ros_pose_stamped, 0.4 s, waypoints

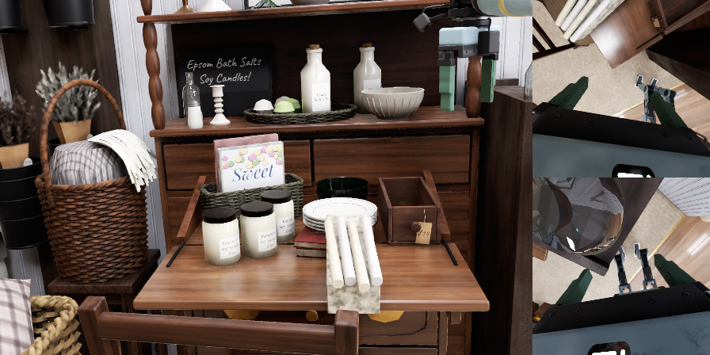R 364 31 344, 0 0 -100, 0 -100 0, 110. L 394 473 345, 0 0 -100, 0 -100 0, 110. Camera -139 1333 470, 77 -59 -25, -62 -78 -6
right_pose: {position: {x: 0.3643, y: 0.0306, z: 0.3435}, orientation: {x: -1.000, y: 0.000, z: 0.000, w: 0.000}}
right_gripper: {position: 0.1100}
left_pose: {position: {x: 0.3940, y: 0.4727, z: 0.3451}, orientation: {x: 1.000, y: 0.000, z: 0.000, w: 0.000}}
left_gripper: {position: 0.1100}

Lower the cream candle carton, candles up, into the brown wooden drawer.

left_pose: {position: {x: 0.3986, y: 0.4851, z: 0.3351}, orientation: {x: 1.000, y: -0.022, z: 0.011, w: 0.004}}
